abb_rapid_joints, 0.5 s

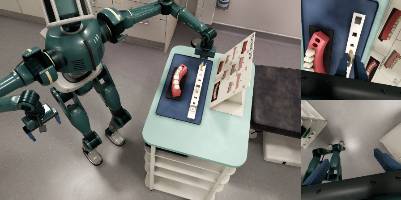R joints 152 86 -126 127 -71 108 -137, 297 -358 1112, 0 0 -100, 0 -100 0, 110. L joints 100 79 -107 80 -87 83 -60, 426 550 960, 1 0 -100, 87 50 1, 16. Torso joints 419. Base. Camera 1002 -447 2122, -41 41 -81, 69 72 1
T_ROB_R: MoveAbsJ [152.1,86.4,-126.1,127.5,-70.9,108.3,-137.0], vmax, fine, tool0;
T_ROB_R: g_MoveTo 110.0;
T_ROB_L: MoveAbsJ [100.4,79.4,-107.3,80.0,-87.2,82.9,-59.9], vmax, fine, tool0;
T_ROB_L: g_MoveTo 16.2;
Set_torso [419.1];
Set_base [0.0,0.0,0.0];

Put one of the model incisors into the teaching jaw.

T_ROB_R: MoveAbsJ [152.6,85.8,-125.7,126.9,-70.0,108.8,-137.0], vmax, fine, tool0;
T_ROB_L: MoveAbsJ [104.2,92.8,-102.9,105.5,-91.0,91.2,-63.1], vmax, fine, tool0;
T_ROB_L: g_MoveTo 0.7;
Set_torso [413.3];
Set_base [-0.1,0.2,0.0];
